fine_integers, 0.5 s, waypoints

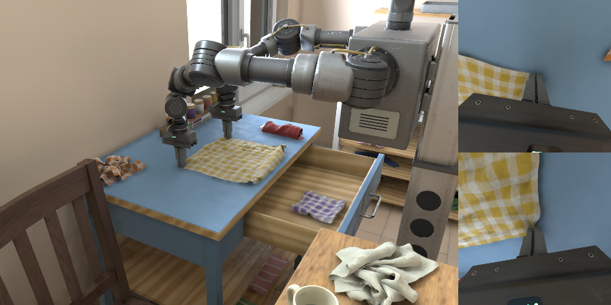R 621 -75 773, -3 0 -100, 100 0 -3, 3. L 635 214 773, -4 0 -100, 100 1 -4, 2. Base. Camera -115 1179 1385, 46 -78 -43, -87 -50 -1
62146,-7505,77301,-22016,-22102,409,301,63492,21363,77309,-21934,-22116,396,197,0,0,0

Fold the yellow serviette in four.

61888,-7700,78084,-22011,-22127,344,489,63294,21527,78184,-22065,-22244,79,0,2,0,1
